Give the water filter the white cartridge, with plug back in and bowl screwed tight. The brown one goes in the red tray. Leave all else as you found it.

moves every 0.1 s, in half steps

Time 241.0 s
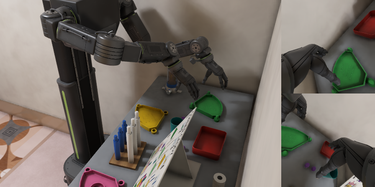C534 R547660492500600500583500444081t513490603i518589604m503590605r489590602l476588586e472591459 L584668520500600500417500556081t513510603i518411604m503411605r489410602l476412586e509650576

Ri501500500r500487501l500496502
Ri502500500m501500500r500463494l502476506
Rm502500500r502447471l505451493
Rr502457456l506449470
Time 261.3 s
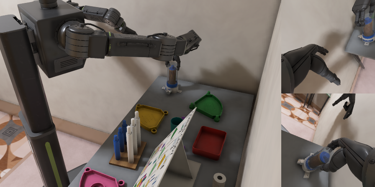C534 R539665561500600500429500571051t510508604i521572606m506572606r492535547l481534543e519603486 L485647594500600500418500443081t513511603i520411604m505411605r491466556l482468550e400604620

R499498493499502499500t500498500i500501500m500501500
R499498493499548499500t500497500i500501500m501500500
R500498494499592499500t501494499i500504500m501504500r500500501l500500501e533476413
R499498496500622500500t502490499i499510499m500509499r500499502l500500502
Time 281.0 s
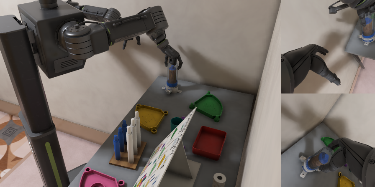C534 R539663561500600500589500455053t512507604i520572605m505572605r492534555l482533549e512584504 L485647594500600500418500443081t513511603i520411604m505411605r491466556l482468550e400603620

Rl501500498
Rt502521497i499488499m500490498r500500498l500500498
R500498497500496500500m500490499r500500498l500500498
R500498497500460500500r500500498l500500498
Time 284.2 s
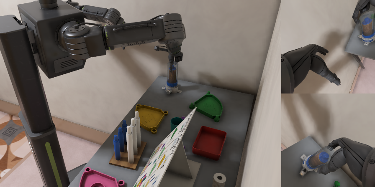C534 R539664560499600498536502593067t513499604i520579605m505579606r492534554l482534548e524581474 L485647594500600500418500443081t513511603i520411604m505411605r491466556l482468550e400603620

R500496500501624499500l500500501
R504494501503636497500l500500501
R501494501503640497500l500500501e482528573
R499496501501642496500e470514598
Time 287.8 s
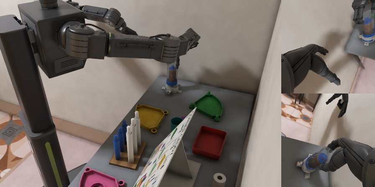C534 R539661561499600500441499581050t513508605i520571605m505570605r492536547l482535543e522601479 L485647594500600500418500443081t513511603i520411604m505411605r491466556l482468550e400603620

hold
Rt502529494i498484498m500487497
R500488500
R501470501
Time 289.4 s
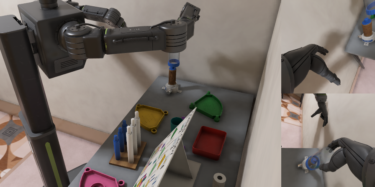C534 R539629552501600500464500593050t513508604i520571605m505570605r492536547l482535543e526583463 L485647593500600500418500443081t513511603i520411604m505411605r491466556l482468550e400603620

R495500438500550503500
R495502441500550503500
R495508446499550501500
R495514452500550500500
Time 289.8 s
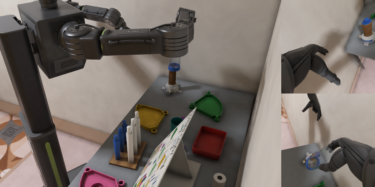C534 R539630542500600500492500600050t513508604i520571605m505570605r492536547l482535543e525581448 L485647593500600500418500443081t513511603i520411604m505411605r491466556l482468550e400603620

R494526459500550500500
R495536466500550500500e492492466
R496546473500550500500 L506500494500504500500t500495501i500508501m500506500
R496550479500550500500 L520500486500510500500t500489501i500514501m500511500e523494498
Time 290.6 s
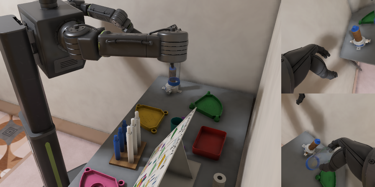C534 R538646534500600500548500588050t513508604i520571605m505570605r492536547l482535543e523582440 L497648586499600500409499459051t513493604i520431606m505429605r491466556l482468550e409600619

R497558486500550500500 L600506437499548499500t500497500i501500500m500502500e588498468
R496558487500550500500 L600506437500548497500t500491499i500502499m500503499r500500499l500500499e587508461
R496560490500542500500 L600504437500548497500t500499500i500503500m500502500r501500500l500499500e583512456
R497566491 L600506437500548497500t500496500m500505500r500499500
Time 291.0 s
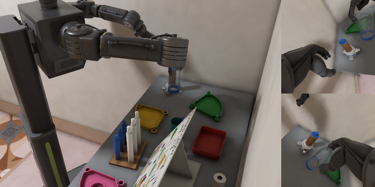C534 R538657532500600500570500572050t513508604i520571605m505570605r492536547l482535543e524588442 L514649576499600500401499486040t513486604i520435605m505433605r492466555l482467550e424600613

R496570493 L600506437499548499500t500498500m500505500r500500501
R497574494 L602506435499548499500t500492499i500503499m500503499r500500499
R497568497 L599504435500548497500t501482496i499508498m500507498r500500497l500500498
R499558499 L594506440500546497500t500499500i500501500m500501500r500500499l500501500
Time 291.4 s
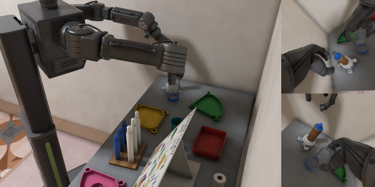C534 R538669531500600500571501570050t513508604i520571605m505570605r492536547l482535543e524594444 L531651566499600500401499513023t513476603i519442604m505439604r492466554l482467549e438601603

R497542500t501514499i499492500m501494499 L574512450500538497500t500505501i500498501r500500501
R497526500t500501500i500499500m500499500 L547524468500524497500
Rt500499500i500501500m500501500 L521526485
Rt500499500i500502500m500502500 L504518496
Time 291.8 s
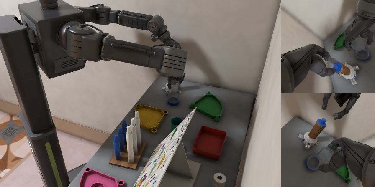C534 R538673531500600500571500570053t513506604i520572605m505571605r492536547l482535543e524598445 L539654561500600500404499527033t513484604i520438606m505438605r492466556l482468550e447603594

R496500501t500499500i500502500m500502500
Rt500498500i500503500m500503500
Rt500492500i500508500m500508500r500498502l500499503
Rt500492500i500509500m500509500r500498503
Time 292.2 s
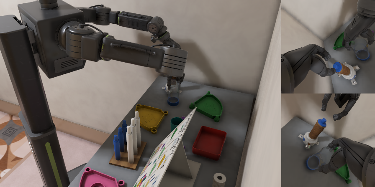C534 R538674531500600500571500570064t513501605i520578606m505577605r492535548l482534544e524598445 L539655561500600500404500527034t513484604i520438606m505438605r492466556l482468550e447604593

Rt500494500i500505500m500506500r500498506l500498505
hold
R496498501l500500502 L496498501
R494498503t500501500r500500502l501500501 L494498503
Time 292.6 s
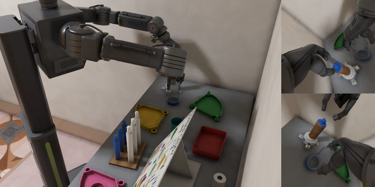C534 R538674531500600500571500570071t513497605i520581606m505581605r492534553l481533548e524598445 L539655561500600500404500527034t513484604i520438606m505438605r492466556l482468550e447604593

Rr500500502l501500501
Rl501500502
hold
Rr500500501l500500501
hold
R497494500t500503500i500499500m500497500 Lt500497500i500503500m500502501
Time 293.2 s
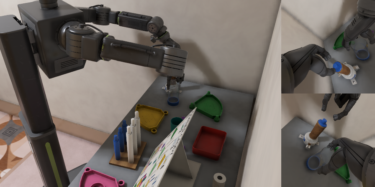C534 R538674531500600500571500570070t513498605i520580606m505581605r492534555l482533550e524598446 L539655561500600500404500527034t513484604i520438606m505438605r492466556l482468550e447604594

R497480500m500498500e503486503 L496508501t500496499m500501500
R497460500t500512501i500495501m500494500r500500498l500500499e503476497 L496518501t501488498i500507499m500505499r500500498l500499498
R497438500501502499500t500501500i500499500m500499500r500501500l501500500e503466492 L496530501t500498500i500502500m500502500r499500500l500499500
R496426499503504503500t500509500i500496500m500495500r500500499l500500499 L496536501t500491499i500505499m500505499r500500499l500499499
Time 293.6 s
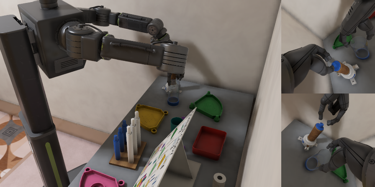C534 R538667531500600500572500570060t513505605i520577606m505577605r492534555l482533549e524595445 L539658561500600500404500527022t513477604i520443605m505441605r492466555l482467549e447605593

R497432497511510509500t500495499i500500499m500501500r500500501l500500501 L496536501t499504501i500498500m500499501r500500501l500500501
R497446494521518519500 L496530501t499501501i500502500m500502500
R499460493526524525500 L496518501t500499501i500504501m500504501
R497466491529528527500i500501500 Li500504500
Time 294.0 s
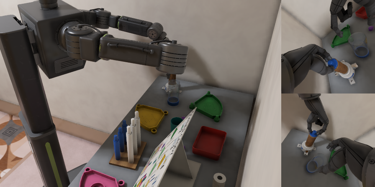C534 R538658531490599512579500562063t513501604i520577605m505577605r492534555l482533550e523591439 L539663561500600500404500527019t513477605i520446606m505445605r492466555l482467550e446608592

R497468491531528529500t500499500 Lt500495500i500505500m500505500
R496468490532528527500 L497500500t500495500i500505500m500506500
R496470490532528527500 Lt500497500i500502500m500503500
R495468491531528526500 Lt501492497i499504498m500504498r500500499l501500499
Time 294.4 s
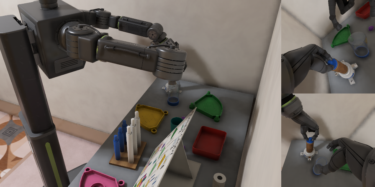C534 R537653530478592532587504549064t513501604i520578605m505577605r492534555l482533550e520592432 L539663561500600500404500527012t513473605i520449606m505450606r492466555l482467550e446608592

R495470491529528527500 Lt501486495i499507497m500505497r500500497l501500498
R496470490529528527500 L496496501t502484494i499508497m500506497
R495470491531528529500 L496482501t501484494i499510497m500507497l501500498
R493470490532528527500e484498469 L496464499r500500498l500500498e503478506
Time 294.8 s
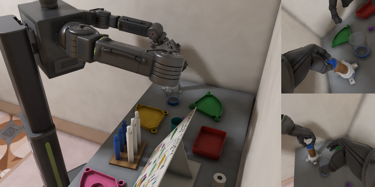C534 R536648529471581551593511535064t513501604i520578605m505577605r492534555l482533550e518593426 L539662561500600500404500527009t513471604i520450605m506450605r492466553l483467548e446608592

R493470490532528527500 L494446497497500500500r500500498e504470510
R493470490532528527500 L493436493493500501500r500500498l500500498
R492472491531528529500 L490434490480500505500t503482493i497510496m499509496r500500498
R493472493529526527500 L489438486467500509500t503480492i497511496r500500498l500499498
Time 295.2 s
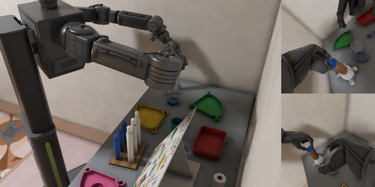C534 R536642528469565570595522522064t513501604i520578605m505577605r492534555l482533550e514593420 L538653560499600494404500527008t512471604i520450605m505450605r492466550l482467546e446604594

R492474494526524525500 L488442481459500512500t504478491i497513495m499511495r500500498
R494478494522520520500 L486444477454502513500r500499498l500499498
R494486497515514513500 L485446476454502513500
L484446474453500512500t503478490
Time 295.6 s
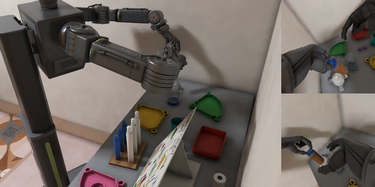C534 R535639527471552580594530515064t513501604i520578605m505577605r492534555l482533550e512594417 L536643555491595469404500527008t513471604i520450605m505451605r492466548l482466544e446604595

L484450474453500512500
L482454473454500513500m499510495r499499499l500499499
L482470473459500512500
R497498500 L484482471466500511500t503479491
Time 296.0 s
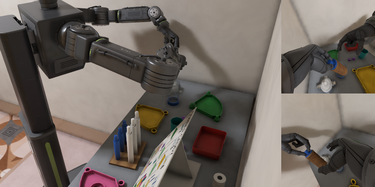C534 R535639528471552580594530515064t513501604i520578605m505577605r492534555l482533550e512594416 L534636550485583447404500527008t512470604i520449605m504450605r491465547l482465543e445606595

L485494479479500507500
L490496487489500503500
Lt503480492r500499500
hold
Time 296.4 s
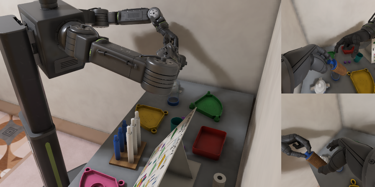C534 R535639527471552580594530515064t513501604i520578605m505577605r492534555l482533550e512594416 L533636548483579441404500527008t512470604i520449605m504451605r491464547l482465543e444608594

hold
hold
R491504511501504499500t500504500i500497500m500497500 Lt503481492i498512495m500509496
R484512521501508499500t500505500i500495500m500496500
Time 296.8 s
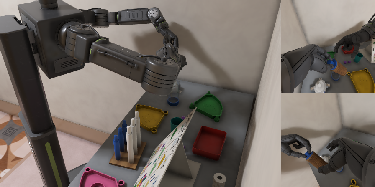C534 R535639528472552581594530514061t513502604i520576605m505576605r492534555l482533550e512594417 L533636547483579441404500527008t512470604i520450605m504451605r491464547l482465543e444608594

R477522536501514499500t500502500i500499500m500499500
R472526543504518499500t500508500i500497500m500496500r500500499l500500499
R474526548504516499500t500502500m501498500r500499500l501500500
R478524543t500509500i500495500m500495500r500500499l501500499
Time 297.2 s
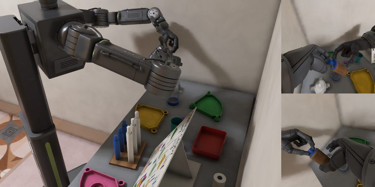C534 R531643535479550584595529506052t513508604i520573605m505572605r492533555l482533550e515600422 L533636548483579441404500527008t512470604i520450605m504451605r491464547l482465543e444608594

R484518535501506499500t500498500i500499500m501500500r500500501l501500500
R488516528m500501500e514512531
R491510520e509508524
Ri500501500 Li497513495
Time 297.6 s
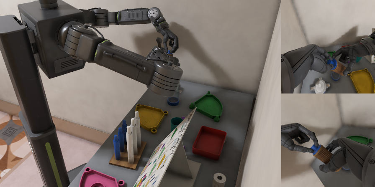C534 R530646540481550584596529505054t513506604i520572605m505573605r492534556l483533550e517603428 L533636547483579441404500527008t512470604i520450605m504451605r491464547l482465543e444608594

hold
R497498500t500503500i500497500m500497500
Rt500509500i500492500m500492500
Rt500512500i500488500m500488500
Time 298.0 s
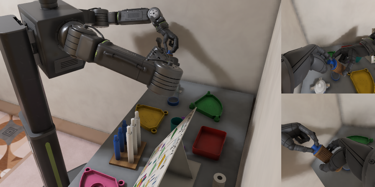C534 R530646540481550584596529505045t513511604i520568605m505568605r492534556l483533550e517604428 L533636547483579441404500527008t512470604i519449605m504451605r491464547l482465543e444608594

Rt500508500i500492500m500491500
Rt500506499i500497499m500497499r500500499
Rt501513497i499495499m500496498r500500497l500500498
Rt502523494i499490498m500491497
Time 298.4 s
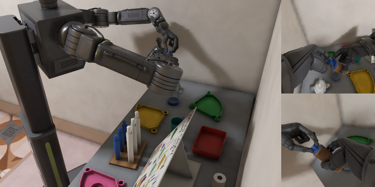C534 R530646540481550584596529505035t513517604i520564605m505564605r492534554l483533549e517604428 L533636548483579441404500527008t513470604i519449605m504451605r491464547l482465543e444608594

Rt502523494i499489498l500500498
Rt502523493i499486497m499487496r500500498l500500498 L496498501
R496502499r500500498 L497494503
R496504496t502523493m499487496r500500498l500500498 L498490507
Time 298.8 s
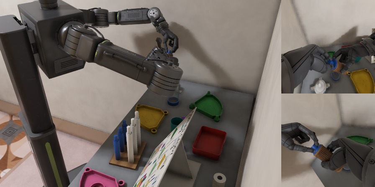C534 R530646540481550584596529505033t513518604i520563605m505563605r492533552l482533547e517604428 L533636548483579441404500527008t513470604i519449605m504451605r491464547l482465543e444608594

R495510491r500500498 L501484510
R495514489 L501480513
R493518487i498486497m500488497r500500498l500501498 L503476514
R492518489 L503478514
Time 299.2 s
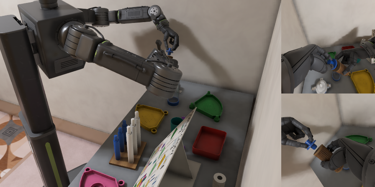C534 R530649538481550584596529505033t513518604i520563605m505563605r492533550l482534545e516604427 L533633549483579441404500527008t513470604i519449605m504451605r491464547l482465543e445607594

R493510493 L500486508t502482493m501507496
Rr500501498l500501499
L496496501
hold
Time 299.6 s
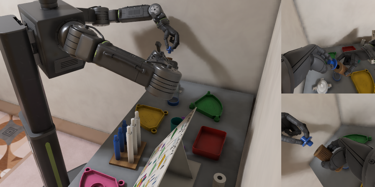C534 R529650538481550584596529505033t513518604i520563605m506563605r492534548l482535543e516605427 L534632550483579441404500527008t513471604i520449605m506450605r491464547l482465543e445606594

L496498501
Rr499501499l500500499 Lm499508496
R500496492499502501500t502522494i499487497 L491502505504500499500
R506492477493506504500t502521495i499488498m499489497 L481510515509500497500e488496517
R518486455487514507500t502520495r500501500 L465522533520500495500t502483494i498513495m500507497
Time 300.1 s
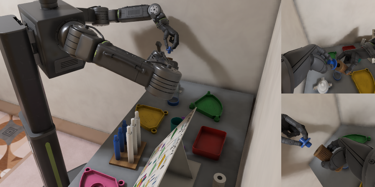C534 R530649536481551584595530503033t513517604i520563605m506563605r491535547l482535543e515604426 L533633551484580442404500527008t513470604i519449605m505451605r491464547l482465543e444606595

R528478428480522511500i499489498 L448536553530500491500
R537472409476528515500t502520495m500490497r500501500 L434546567538500488500
R542470396473530518500 L425554575544500488500
R546470389471532519500t502519495 L422556578547500488500
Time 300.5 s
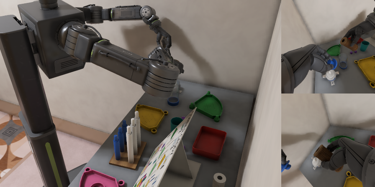C534 R536646523489560579592536486033t512517604i520562605m506563605r491536547l482535543e512597418 L524640561489591459404500527008t512471604i520450605m505450605r491464547l482465543e434606605

R547470388471534519500i499490498 L424556579547500488500e421492554
R547474388470534518500 L425556578546502487500
R547482391470534518500 L425556575544502488500
R544500393469534519500 L434550567540502489500
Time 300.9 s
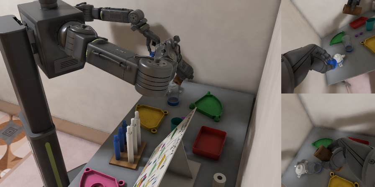C534 R545642504496571570583541462033t513517604i520562605m506563605r491536547l482535542e507591410 L512650575496599485404500527008t512471604i520450605m505451605r491464547l482465543e421606613

R544516399469534519500 L447538551531500492500t503484493i498512495
R543536403469534519500 L465526533521500496500
R541556407469534519500 L483514517511500497500m500506497
R540570409469534519500 L493504507
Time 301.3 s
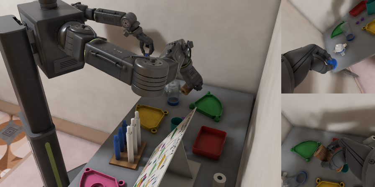C534 R552647487500582557569541440033t513517604i520562605m506563605r491536547l482535542e505590408 L505656583500600500404500527008t513471604i520450605m505451605r491464547l482465543e413606616

R540578412470534518500e517506517
R540580412470534518500e518508522
R538580413470534518500e522516529
R538580413469536519500
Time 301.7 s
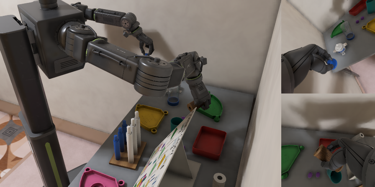C534 R560661472500591542551536422033t513517604i520562605m506563605r491536547l482535542e508592410 L505656583500600500404500527008t513471604i520450605m506451605r491464547l482465543e413606616

R538580413469536519500
R537578417469534516500
R534576423470532515500
R527570438476524512500e527524549
